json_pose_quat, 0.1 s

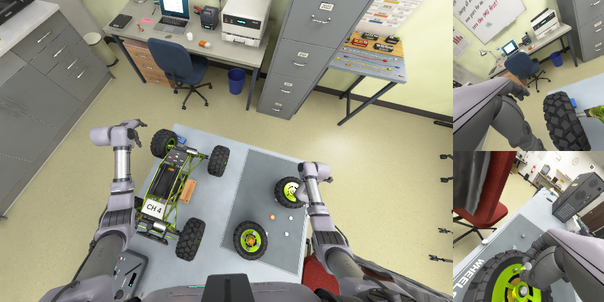R 269 -417 887, 0 0 -100, -93 37 0, 10, tips 16 34 124, 22 59 125, 5 58 125, -12 43 56, -28 40 51. L 593 424 1073, 0 0 -100, -100 0 0, 96, tips 15 12 123, 26 -105 124, 5 -106 125, -16 -106 122, -40 -102 103. Base. Camera 216 -2 1773, 36 -1 -93, -4 -100 0
{"right": {"position": [0.269, -0.417, 0.887], "rotation": [0.001, 0.560, -0.829, 0.000], "gripper": 0.010, "thumb": [0.016, 0.034, 0.124], "index": [0.022, 0.059, 0.125], "middle": [0.005, 0.058, 0.125], "ring": [-0.012, 0.043, 0.056], "little": [-0.028, 0.040, 0.051]}, "left": {"position": [0.593, 0.424, 1.073], "rotation": [0.000, -0.707, 0.707, 0.000], "gripper": 0.096, "thumb": [0.015, 0.012, 0.123], "index": [0.026, -0.105, 0.124], "middle": [0.005, -0.106, 0.125], "ring": [-0.016, -0.106, 0.122], "little": [-0.040, -0.102, 0.103]}, "base": [0.000, 0.000, 0.000]}

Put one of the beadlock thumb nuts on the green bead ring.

{"right": {"position": [0.266, -0.422, 0.880], "rotation": [0.001, 0.578, -0.816, 0.000], "gripper": 0.000, "thumb": [0.016, 0.049, 0.119], "index": [0.021, 0.050, 0.122], "middle": [0.005, 0.050, 0.121], "ring": [-0.012, 0.042, 0.056], "little": [-0.027, 0.039, 0.052]}}
